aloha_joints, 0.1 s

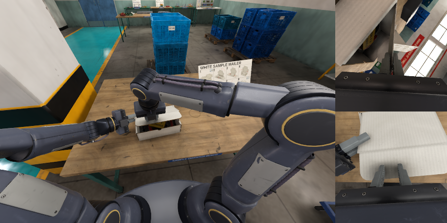R joints -42 19 9 94 -28 73 52, 381 17 200, 26 2 -97, 9 -100 0, 29. L joints -10 13 -19 126 87 50 -20, 454 90 142, 51 -80 -30, 55 4 83, 6. Torso joints 378. Base. Camera 51 -10 592, 68 -9 -73, -13 -99 0
[-0.177, 0.222, -0.338, 2.192, 1.518, 0.865, -0.354, 0.05, -0.733, 0.337, 0.152, 1.642, -0.482, 1.281, 0.909, 0.27, 0.378, 0.000, 0.000, 0.000]

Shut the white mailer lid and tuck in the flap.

[-0.174, 0.225, -0.339, 2.188, 1.520, 0.873, -0.343, 0.00, -0.724, 0.347, 0.144, 1.721, -0.492, 1.198, 0.938, 0.27, 0.378, 0.000, 0.000, 0.000]
